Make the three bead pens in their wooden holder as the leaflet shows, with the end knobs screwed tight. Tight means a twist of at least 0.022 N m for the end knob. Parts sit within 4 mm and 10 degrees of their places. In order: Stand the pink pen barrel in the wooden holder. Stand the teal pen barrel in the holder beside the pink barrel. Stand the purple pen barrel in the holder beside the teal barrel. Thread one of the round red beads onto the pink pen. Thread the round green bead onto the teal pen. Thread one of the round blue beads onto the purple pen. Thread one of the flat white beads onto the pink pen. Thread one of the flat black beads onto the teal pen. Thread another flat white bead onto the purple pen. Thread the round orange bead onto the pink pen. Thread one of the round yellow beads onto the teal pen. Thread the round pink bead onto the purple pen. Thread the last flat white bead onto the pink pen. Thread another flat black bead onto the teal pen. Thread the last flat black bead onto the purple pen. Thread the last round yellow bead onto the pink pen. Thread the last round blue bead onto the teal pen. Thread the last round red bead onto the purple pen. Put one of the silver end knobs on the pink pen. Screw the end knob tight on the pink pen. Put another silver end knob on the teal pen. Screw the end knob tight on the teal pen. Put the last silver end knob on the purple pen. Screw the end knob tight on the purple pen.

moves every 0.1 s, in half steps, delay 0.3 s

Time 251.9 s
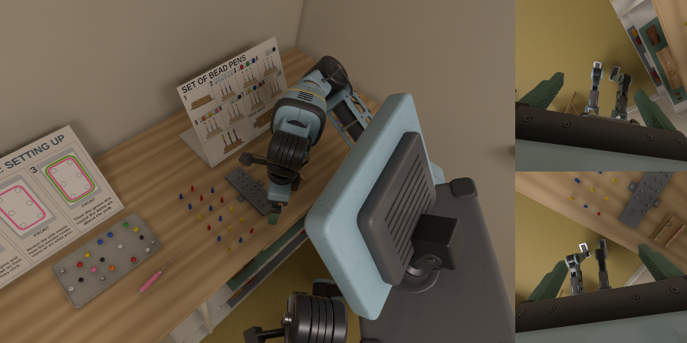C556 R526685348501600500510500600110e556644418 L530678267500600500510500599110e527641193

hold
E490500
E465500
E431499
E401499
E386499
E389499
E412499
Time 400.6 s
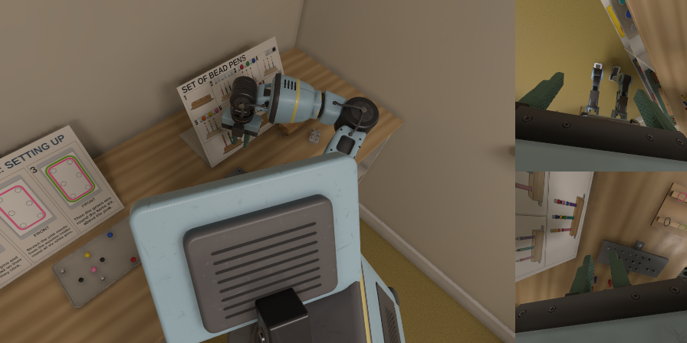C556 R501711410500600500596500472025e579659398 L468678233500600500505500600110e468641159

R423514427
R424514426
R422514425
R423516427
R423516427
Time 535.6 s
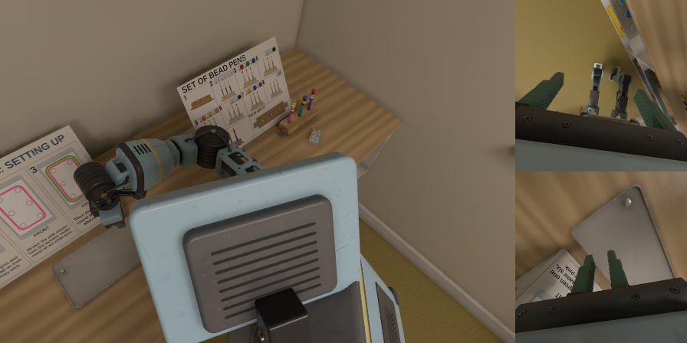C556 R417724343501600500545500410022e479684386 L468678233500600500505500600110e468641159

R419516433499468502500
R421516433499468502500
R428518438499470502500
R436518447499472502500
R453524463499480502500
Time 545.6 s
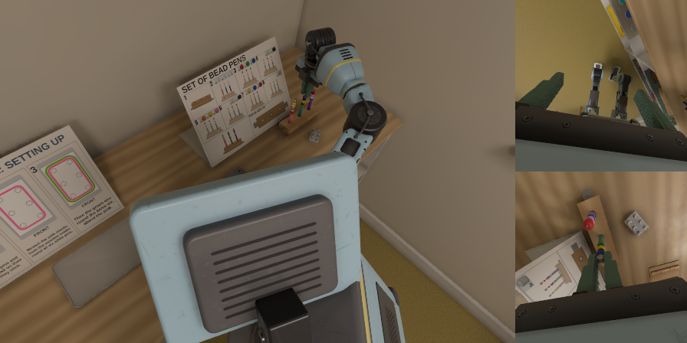C556 R559704467500600500552500415011e585659395 L468679233500600500505500600110e468641159

R500500500500606500500
R500500500500606500500
R500500500500608500500e500496500
R500500500500608500500
R500500500500606500500
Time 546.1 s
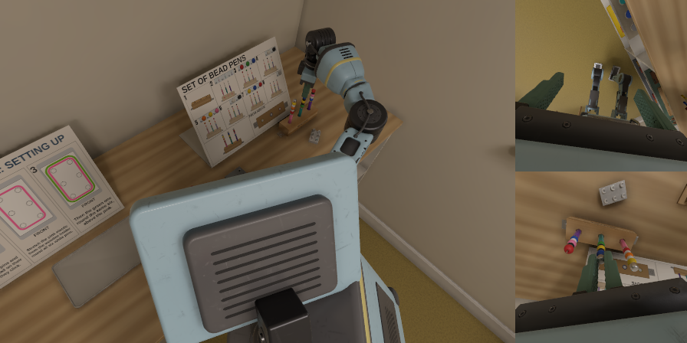C556 R559704467500600500456500410011e584657394 L468678234500600500505500600110e468641159

R500500500500606500500
R500500500500608500500e498494499
R500500500498608499500
R500500500497606501500
R500500500500606500500
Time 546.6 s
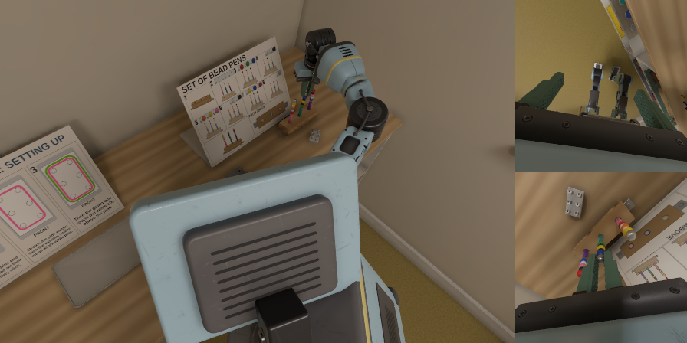C556 R559704467500600500400500490011e584654394 L468678233500600500505500600110e468641159

R500500500500608500500e498490499
R500500500498608499500
R500500500497608501500
R500500500500606500500e494486498
R500498500500606500500
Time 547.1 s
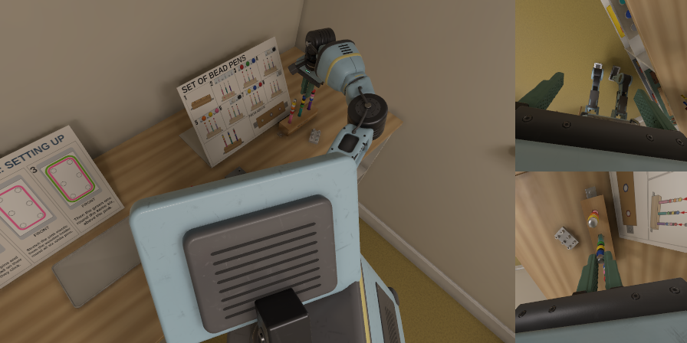C556 R559704467500600500439500580011e583652393 L468678233500600500505500600110e468641159

R500498500499608502500
R500498500499608502500e494484500
R500500500498600499500
R500500500500562500500
hold
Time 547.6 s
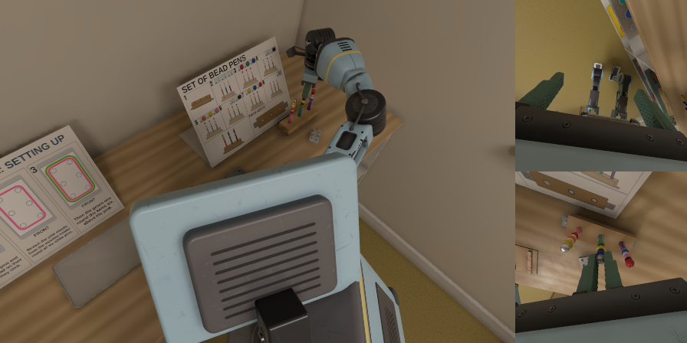C556 R559704467500600500536500593011e581647393 L468678234500600500505500600110e468641159

hold
R500500500500500500500
hold
R498500499500500500510
hold
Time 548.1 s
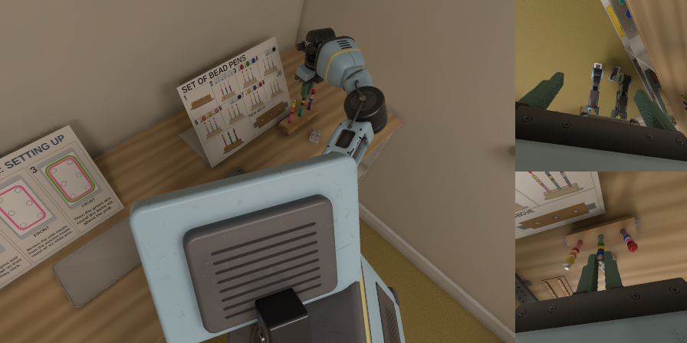C556 R559704467500600500575500566011e580645393 L468678234500600500505500600110e468641159

hold
hold
R502500501500492500500
R502500501500454500500e506514502
R500500500500414500500
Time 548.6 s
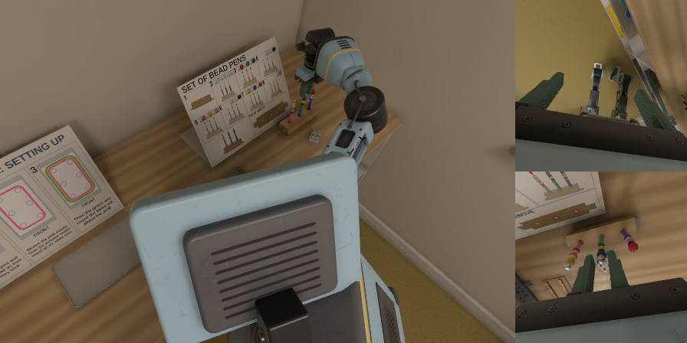C556 R559704467500600500575500566021e580645393 L468678233500600500505500600110e468641159

R498500499500394500500
R500500500500390500500e508518503
R500500500500390500500
R500500500502390501500
R500500500503390499500e508516501
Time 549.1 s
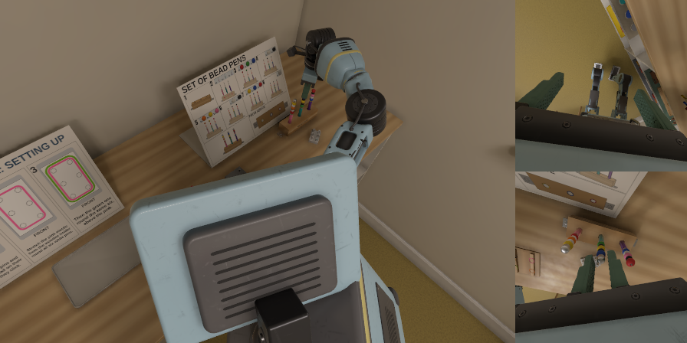C556 R559704467500600500509500600021e582649393 L468678233500600500505500600110e468641159

R502500501503390499500
R500502500500390500500
R500502500500390500500
R500500500500390500500e503516503
R500500500500390500500
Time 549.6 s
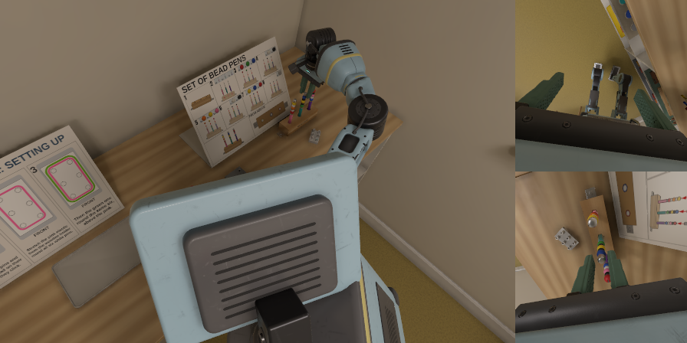C556 R559704467500600500425500566021e583652394 L468678233500600500505500600110e468641159

R500500500502390501500
R500500500502390501500e504512499
R500500500502390501500
R500500500500390500500
R500500500501390498500e499508502
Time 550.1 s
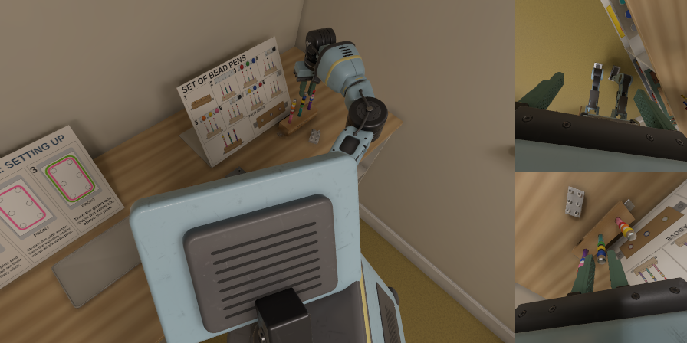C556 R559704467500600500405500469021e584655394 L468678234500600500505500600110e468641159

R500500500502390501500
R500500500502390501500
R502500501500392500500e499508502
R500500500500390500500
R498500499500390500500e502512501
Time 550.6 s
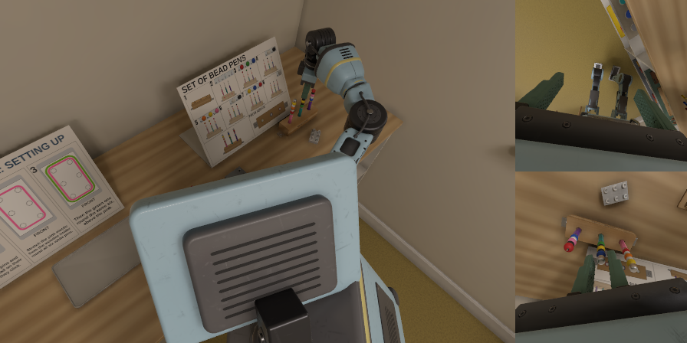C556 R559704467500600500490500401021e585658394 L468678233500600500505500600110e468641159

R500500500502390501500
R500502500502390501500
R500500500501390498500
R500500500501398498500e499510502
R500500500500436500500
